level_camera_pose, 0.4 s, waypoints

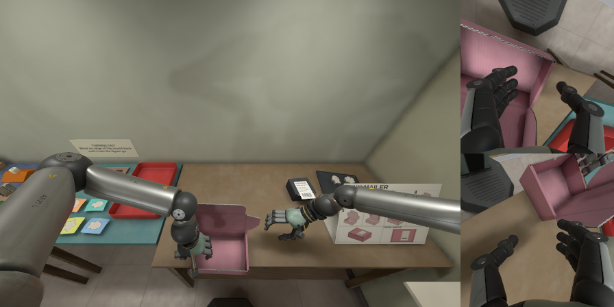R 188 674 270, -66 74 -8, -69 -57 45, 65, tips 0 -42 145, 23 41 147, 0 41 146, -23 41 147. L -135 687 189, -2 100 1, -97 -2 -25, 66, tips 0 42 145, 23 -41 147, 0 -41 147, -23 -41 147. Base. Head 0 41. Camera 801, 0 66 75, 100 0 0
R547669317434574492431443545065t500500500i500500500m500500500r500500500 L466672297498600501403498475066t500500500i500500500m500500500r500500500 B500500500 E500500

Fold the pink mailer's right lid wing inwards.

R544668329422562491459459582066i500499500 L481680302498600501403498474065t500499500 E500501
